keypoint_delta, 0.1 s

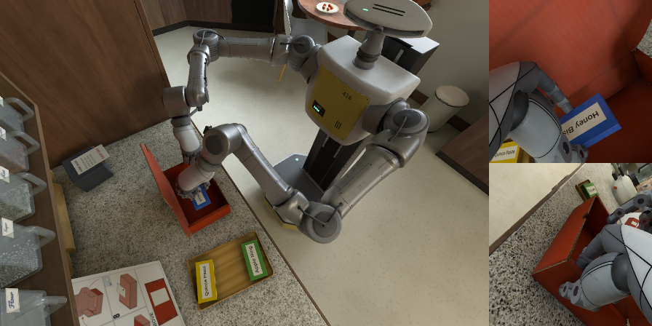R -199 698 432, -23 96 -17, 53 -2 -85, 0, tips 18 49 133, 17 68 135, 7 48 67, -11 46 60. L -157 643 289, 1 100 -1, 86 0 51, 30, tips 13 -18 134, 17 -81 135, 7 -48 67, -11 -46 60. Base. Camera 1647, 0 85 52, 100 0 0

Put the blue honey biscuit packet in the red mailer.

R500500500500499500500500500t501533481i505466484m500500500r500500500 L491549511486500492511500508t501488499i501511498m500500500r500500500 B500500500
